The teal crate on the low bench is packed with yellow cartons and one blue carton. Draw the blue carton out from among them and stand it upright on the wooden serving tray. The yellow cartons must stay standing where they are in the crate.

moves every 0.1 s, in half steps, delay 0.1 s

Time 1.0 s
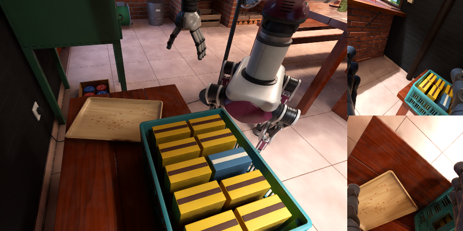C542 R514580440500600500589500455126t500425645i523574647m500574647r477574647e523443438 L654528325441508420421473555126t500576645i523426647m500426647r477426647e748526424

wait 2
Re509504492
Rt500501500i500499500m500499500r500499500e520504483
R506498486500502500500t500510500i500490500m500490500r500490500
R510494468499506501500t500512500i500488500m500488500r500488500
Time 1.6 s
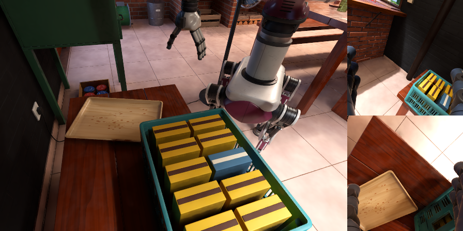C542 R514580440500600500589500455126t500425645i523573647m500573647r477573647e525443436 L654528325441508419421473555126t500576645i523426647m500426647r477426647e748526424

R516490445496508501500t500511499i500489499m500489499r500489499
R525488428494512503500t500508499i500490499m500490499r500490499
R530488413493516504500t500507500i500489500m500489500r500489500
R534488403493520504500t500506500i500488500m500488500r500488500
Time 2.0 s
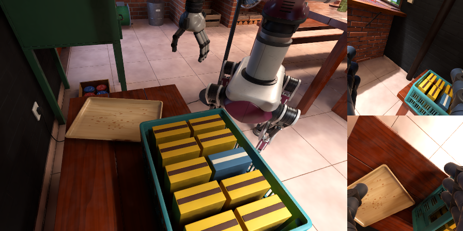C542 R518578430499600498586500449104t500437645i523559647m500559647r477559647e523441440 L654528325441508420421473555126t500576645i523426647m500426647r477426647e748526424

R537486397491522506500t500507500i500488500m500488500r500488500
R536488396489524505500t500507500i500488500m500488500r500488500
R537488394489526505500t500508499i500488500m500488500r500488500
R536490393489526505500t500509499i500495500m500495500r500495500
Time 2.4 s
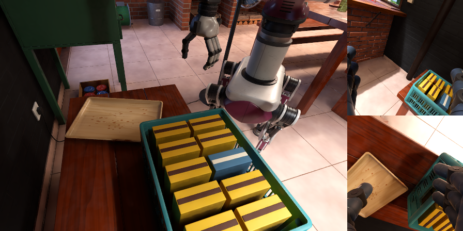C542 R525576408493600493577501436083t500444645i523545646m500545646r477545646e529442436 L654528325441508419421473555126t500576645i523426647m500426647r477426647e748526424

R536492393489526505500t500510500i500495500m500495500r500495500
R537492394489526505500t500511500i500497500m500497500r500497500
R538492393487526507500t500511500e552524461
R537496394487526507500t500503500i500496500m500496500r500496500
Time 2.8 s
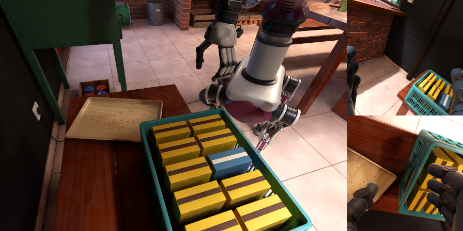C542 R533573383486598487561498421064t500456645i523538647m500538647r477538647e541446426 L654528325441508419421473555126t500576645i523426647m500426647r477426647e748526424

R537498394489526505500t500501500i500499500m500499500r500499500
R537500394490524507500t500503500i500498500m500498500r500498500
R537502392490522507500t500512498i500495499m500495499r500495499e523552461
R538502393490520504500t500501500i500501500m500501500r500501500e499564459
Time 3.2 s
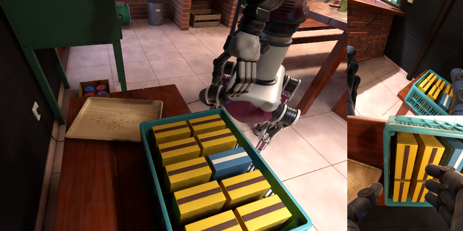C542 R540573363479597484547495412059t500459645i523536647m500536647r477536647e548453419 L654528325441508419421473555126t500576645i523426647m500426647r477426647e748526424

R531504400490518504500t500501500e491568462
R528504408493514504500e493572465
R527506421494508503500t500499500e498570469
R522506431e496568473
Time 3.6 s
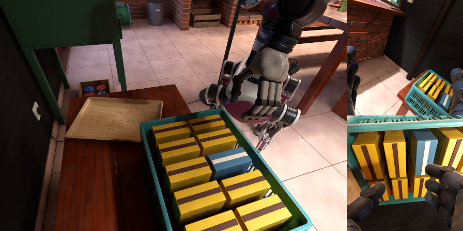C542 R547574342474595482535492407056t500463645i523536647m500536647r477536647e547467411 L654528325441508419421473555126t500576645i523426647m500426647r477426647e748526424

R516508445e493562479
R512508455e496554484
R507504473e499534490
R504500490
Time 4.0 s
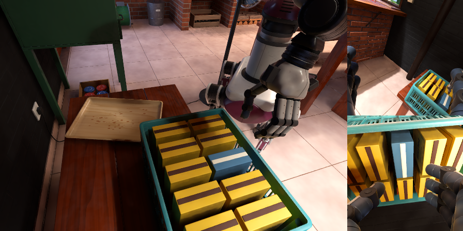C542 R551575329473595482534491406057t500462645i523536647m500536647r477536647e546481406 L653528325441508420421473555126t500576645i523426647m500426647r477426647e748526424

hold
hold
hold
R500504500 L500504500
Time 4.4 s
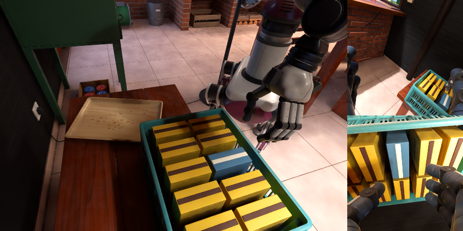C542 R552575328473595481534491406057t500462645i523536647m500536647r477536647e546482406 L654528325441508420421473555126t500576645i523426647m500426647r477426647e748526424

R500524500503500500500e493516490 L499522499501500499500e500502497
R500548500504500499500e486528480 L499542496504500499500e497510497
R500562500e481530474 L497554494e494522500
R499546499e481518477 L497558494503500500500e492524500
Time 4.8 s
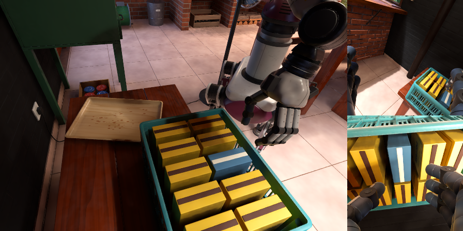C542 R552581329474595483534492406057t500462645i523536647m500536647r477536647e545486404 L653533325441510420421472554126t500576645i523426647m500426647r477426647e748527423

R501526501e485510481 L497564494506500497500e492522494
R500506497497500503500e494498491 L499554493507500496500
R499492496 L499526496
R500486500 L500502503
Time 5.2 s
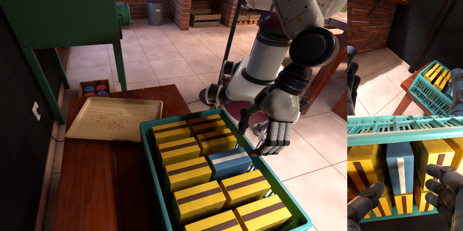C542 R552588328473595482534492406057t500462645i523536647m500536647r477536647e542489400 L653546323442515420420472553126t500576645i523426647m500426647r477426647e746531422

R500500503500500500500
hold
hold
R487514498
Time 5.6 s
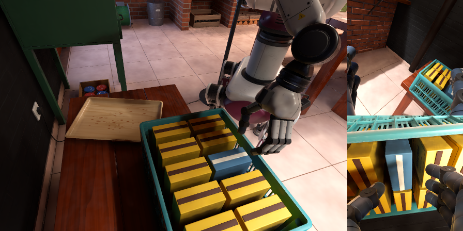C542 R551587328473594481534491406057t500462645i523536647m500536647r477536647e542488400 L653546323442515420420472553126t500576645i523426647m500426647r477426647e746531422

R475534497
R466548494
R465546492
R470544492
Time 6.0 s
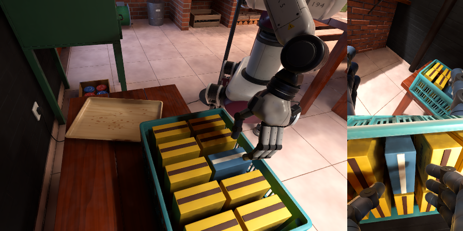C542 R546594327473594481534491406057t500462645i523536647m500536647r477536647e539494399 L653546323442515420420472553126t500576645i523426647m500426647r477426647e746531422

R479540493
R487534496
R493526498
R497520500t500505500i500498500m500498500r500498500
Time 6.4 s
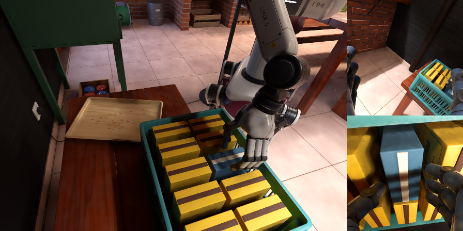C542 R542601326473594481534491406057t500462645i523536647m500536647r477536647e539499398 L653546323442515420420472553126t500576645i523426647m500426647r477426647e746531422

R497516500t500502500
R499512499t500506500i500497500m500497500r500497500
R500510500t500499500i500499500m500499500r500499500
Rt500499500
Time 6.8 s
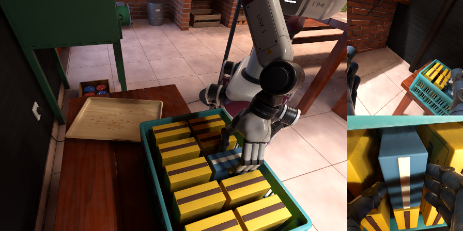C542 R542604326473594481534491407053t500465645i523535646m500535647r477535647e539501398 L653546323442515420420472553126t500576645i523426647m500426647r477426647e746531422

R499510501t500499500i500496500m500496500r500496500
R499512501i500495500m500495500r500495500
Rm500495500r500495500
Ri500496500m500499500r500499500
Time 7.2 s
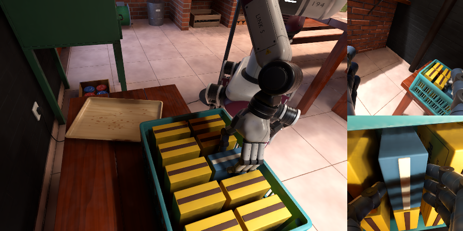C542 R542604326474594480534490407050t500465645i523532646m500532647r477532647e538501398 L653546323442515420420472553126t500576645i523426647m500426647r477426647e746531422

R500502500t500509499m500496499r500496499
Rt500519496i500493499m500492498r500492498
Rt500526492i500489497m500487497r500487497
Ri500488497
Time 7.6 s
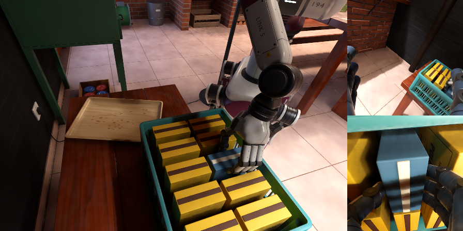C542 R542605326473594481534491406046t500467645i523531646m500530646r477530646e539502397 L653546323442515420420472553126t500576645i523426647m500426647r477426647e746531422

Rt500525492i500486497m500485497r500485497
hold
R500494500
R500484500
R500468500e489480505
R500450500
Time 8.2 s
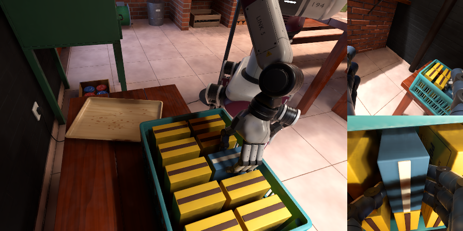C542 R542604326473594481534491406044t500468644i523530646m500530647r477530647e539501397 L653546323442515420420472553126t500576645i523426647m500426647r477426647e746531422

R500434500
R501424501
R500412500
R500406500
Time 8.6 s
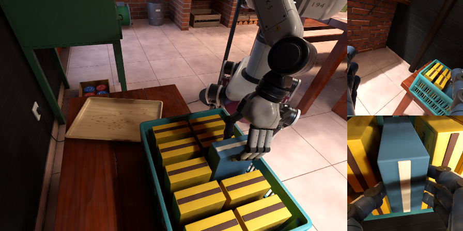C542 R542590326473594481534491407044t500468644i523530646m500530647r477530647e537493400 L653546323442515420420472553126t500576645i523426647m500426647r477426647e746531422

R500406500
R501412501e490458518
R500420500
R500430500
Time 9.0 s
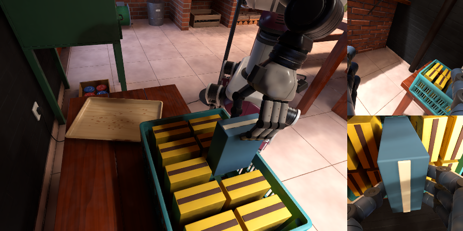C542 R542571326473594481534491407044t500468644i523530646m500530647r477530647e535481404 L653546323442515420420472553126t500576645i523426647m500426647r477426647e746531422

R500440500
R500450500
R500464500
hold
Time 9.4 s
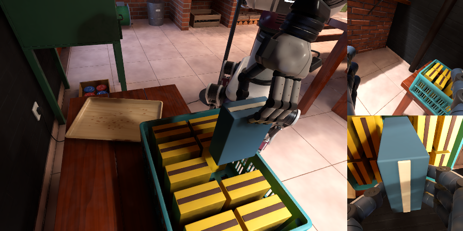C542 R542560326473594481534491406044t500468644i523530646m500530647r477530647e535475407 L653546323442515420420472553126t500576645i523426647m500426647r477426647e746531422

hold
hold
hold
R487496513
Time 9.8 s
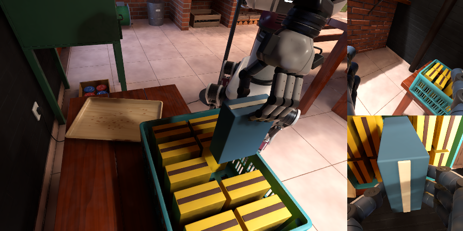C542 R542559326473594481534491406044t500468644i523530646m500530647r477530647e535475408 L653546323442515420420472553126t500576645i523426647m500426647r477426647e746531422

R471496525
R454496536
R446498544500498500500
R434498556500496500500e439470543
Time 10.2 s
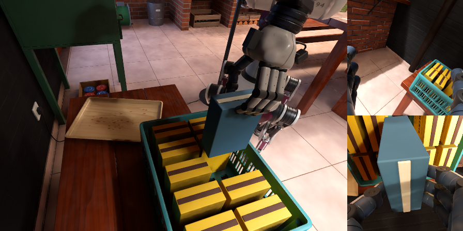C542 R535559331473594481534491407044t500468644i523530646m500530647r477530647e531471411 L653546323442515420420472553126t500576645i523426647m500426647r477426647e746531422

R425498564501496499500
R418498568501494499500
R417496567500494500500
R418496568500494500500
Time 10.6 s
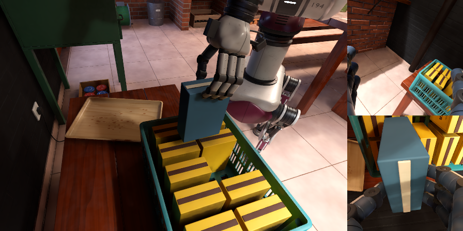C542 R519559344474594479538490408044t500468644i523530646m500530647r477530647e518465422 L653546323441515420420472553126t500576645i523426647m500426647r477426647e746531422

R418498568500494500500e437486567
R417498569501492499500
R417498569503492500500
R417502567501494501500
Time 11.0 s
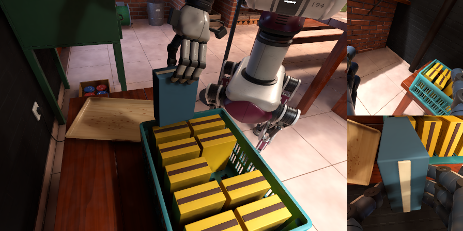C542 R501559359476595478543490410044t500468644i523530646m500530647r477530647e504461436 L653546323441515420420472553126t500576645i523426647m500426647r477426647e746531422

R417506567501494501500e435516577
R418512568500492500500e417544586
R418518568500492500500e412564593
R421526565500494500500e417582595
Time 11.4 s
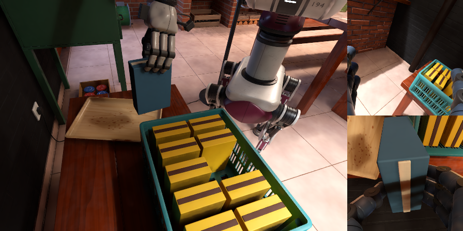C542 R483562373477594476548490413044t500468644i523530646m500530647r477530647e490465453 L653546323441515420420472553126t500576645i523426647m500426647r477426647e746531422

R424532563500494500500e428592589
R426540561501494501500e439596587
R428548558501494501500e456596581
R431558556e469586569
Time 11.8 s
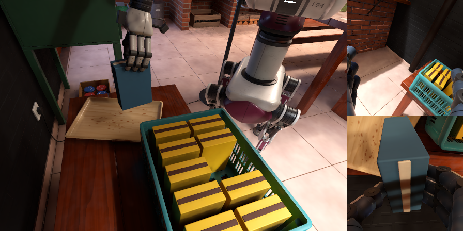C542 R467570386478595476553491415044t500468644i523530646m500530647r477530647e475484472 L653546323441515420420472553126t500576645i523426647m500426647r477426647e746531422

R436562554499498501500e484560555
R441568549e491544539
R451570542
R464574532
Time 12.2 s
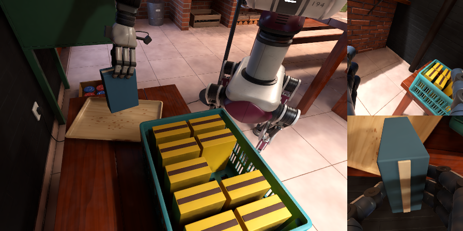C542 R454584397478594475554490416044t500468644i523530646m500530647r477530647e470498485 L653546323442515420420472553126t500576645i523426647m500426647r477426647e746531422

R474570522500500500500
R486560514
R491552508
R496542504
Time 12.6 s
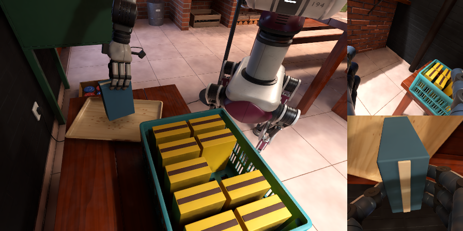C542 R449599401479594475554490416044t500468644i523530646m500530647r477530647e469503484 L653546323442515420420472553126t500576645i523426647m500426647r477426647e746531422

R499532501
R501522501
R501514501
R500508500
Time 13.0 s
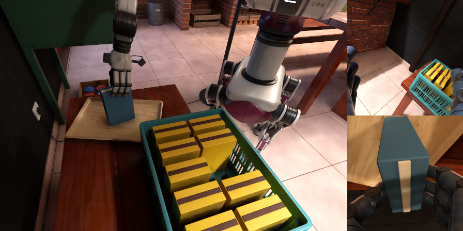C542 R448606402478594475554490416044t500468644i523530646m500530647r477530647e469505481 L653546323442515420420472553126t500576645i523426647m500426647r477426647e746531422

R500504500
hold
hold
R500508500t500512497i500493498m500493498r500493498
Rt500499500i500499500m500499500r500499500
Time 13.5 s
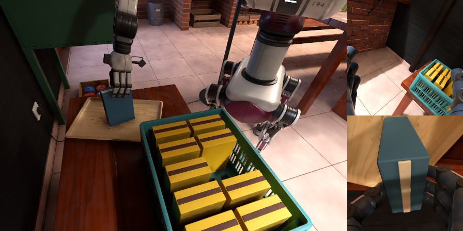C542 R448607402478594475554490416044t500468644i523530646m500530647r477530647e469505480 L653546323442515420420472553126t500576645i523426647m500426647r477426647e746531422

Rt500499500i500502500m500502500r500502500
Rt500498500i500503500m500503500r500503500
R500502503t500497500i500504500m500504500r500504500
R501492501t500492500i500508500m500508500r500509500
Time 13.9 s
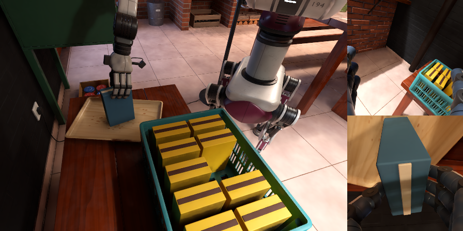C542 R448608402478594475554491416049t500466644i523533646m500533647r477532647e469506480 L653547323442515420420472553126t500576645i523426647m500426647r477426647e746531422

R503482503t500484500i500515500m500515500r500516500
R506474503t500478500i500522500m500522500r500522500
R508462506t500481500i500519500m500519500r500519500
R514452509t500487500
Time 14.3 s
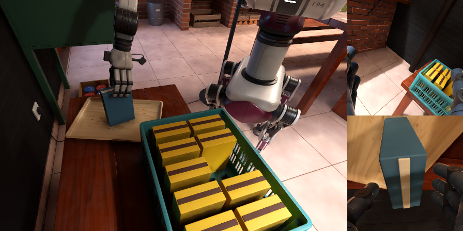C542 R449603402478594475554490416082t500450645i523550647m500550647r477550647e469505482 L653546323442515420420472553126t500576645i523426647m500426647r477426647e746531422

R520442512
R525438515
R529444516e505504548
R531452517e504518544
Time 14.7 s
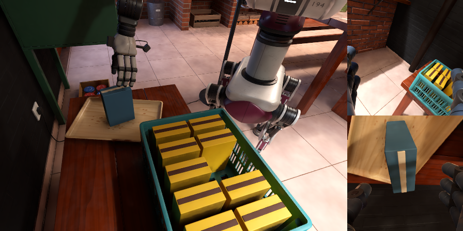C542 R454591405478594475554490416099t500442645i523558647m500558647r477558647e470502490 L653546323442515420420472553126t500576645i523426647m500426647r477426647e746531422

R525464517e504522538
R520472512e502520528
R511482506
hold
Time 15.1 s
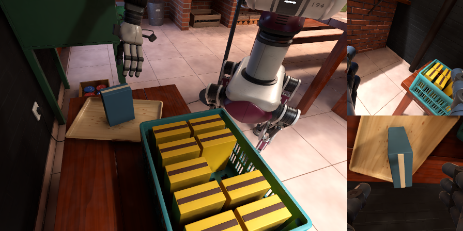C542 R459584408478594475554490416099t500441645i523558647m500558647r477558647e471507499 L653546323442515420420472553126t500576645i523426647m500426647r477426647e746531422

hold
hold
hold
hold
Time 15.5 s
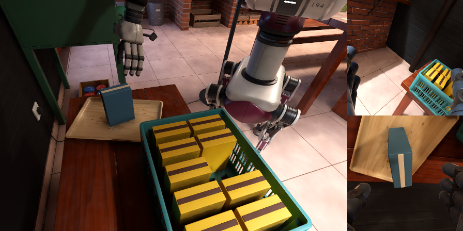C542 R459583408478594475554490416099t500441645i523558647m500558647r477558647e471507499 L653546323442515420420472553126t500576645i523426647m500426647r477426647e746531422

hold
hold
hold
hold
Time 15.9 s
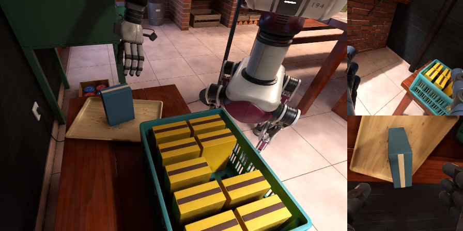C542 R459583408478594475554490416099t500441645i523558647m500558647r477558647e471507499 L653546323442515420420472553126t500576645i523426647m500426647r477426647e746531422

done
